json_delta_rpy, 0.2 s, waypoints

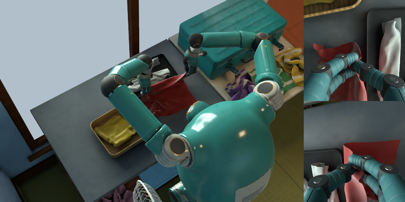R 457 -169 902, 0 7 -100, -100 9 0, 0, tips 0 -2 145, 12 0 145, -12 5 148. L 475 85 901, 1 0 -100, 99 -15 1, 0, tips 0 5 144, 12 -2 148, -12 -3 146. Base. Camera -393 620 2466, 43 -29 -85, -53 -85 2

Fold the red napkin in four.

{"right": {"position": {"x": -17.7, "y": 3.6, "z": -20.5}, "rotation": {"roll": 0.0, "pitch": 0.0, "yaw": -0.5}, "thumb": {"thumb_x": 0.0, "thumb_y": 25.1, "thumb_z": -16.2}, "index": {"index_x": 0.0, "index_y": -16.1, "index_z": -8.7}, "middle": {"middle_x": 0.0, "middle_y": -23.2, "middle_z": -13.0}}, "left": {"position": {"x": -16.3, "y": 2.6, "z": -19.5}, "rotation": {"roll": -0.2, "pitch": 0.0, "yaw": -0.7}, "thumb": {"thumb_x": 0.0, "thumb_y": -23.8, "thumb_z": -14.5}, "index": {"index_x": 0.0, "index_y": 22.9, "index_z": -13.4}, "middle": {"middle_x": 0.0, "middle_y": 19.8, "middle_z": -10.1}}, "base": {"forward": -0.4, "left": -0.2, "turn_left": 0.0}}
